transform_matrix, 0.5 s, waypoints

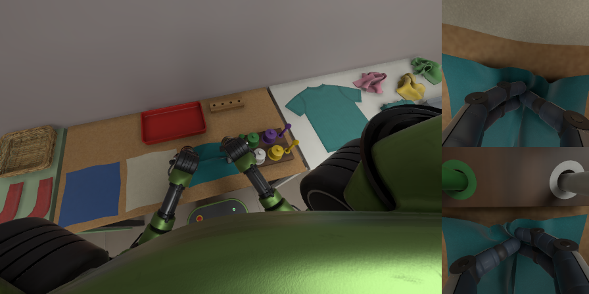R 374 -129 14, -3 0 -100, -100 -7 3, 0, tips 0 -3 139, 12 7 144, -12 9 144. L 373 57 15, -2 0 -100, 100 2 -2, 0, tips 0 14 141, 12 4 143, -12 0 142. Base. Camera 88 -15 795, 41 -10 -91, -25 -97 0
right matrix: 0.072 -0.997 -0.034 0.374 -0.997 -0.072 -0.004 -0.129 0.002 0.035 -0.999 0.014; gripper: 0.000; thumb: 0.000 -0.003 0.139; index: 0.012 0.007 0.144; middle: -0.012 0.009 0.144
left matrix: -0.016 1.000 -0.024 0.373 1.000 0.016 0.001 0.057 0.002 -0.024 -1.000 0.015; gripper: 0.000; thumb: 0.000 0.014 0.141; index: 0.012 0.004 0.143; middle: -0.012 0.000 0.142
base: 0.000 0.000 0.000

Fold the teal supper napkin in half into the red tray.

right matrix: 0.072 -0.997 -0.035 0.373 -0.997 -0.072 -0.004 -0.129 0.002 0.036 -0.999 0.017; thumb: 0.000 0.012 0.130; index: 0.012 -0.011 0.135; middle: -0.012 -0.006 0.137
left matrix: -0.016 0.999 -0.028 0.373 1.000 0.016 0.002 0.057 0.002 -0.028 -1.000 0.018; thumb: 0.000 -0.005 0.132; index: 0.012 0.019 0.134; middle: -0.012 0.014 0.135
